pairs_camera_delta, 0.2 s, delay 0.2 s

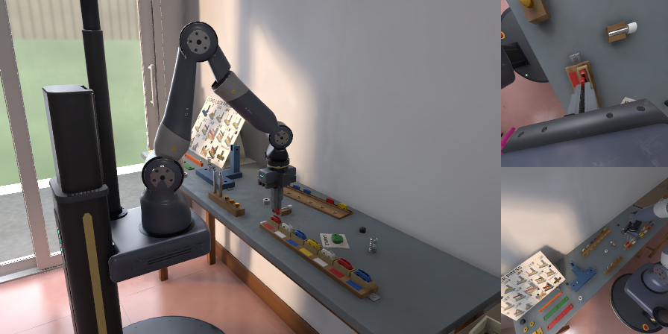R 79 118 1174, -1 95 32, 83 -17 52, 5. Base. Camera 570, 2 -95 -32

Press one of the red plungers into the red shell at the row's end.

position x=+1 y=+3 z=+2 rotation rx=-0.1 ry=+0.0 rz=+0.2 grip=-5 | base forward=+0 left=+0 turn_left=+0.0
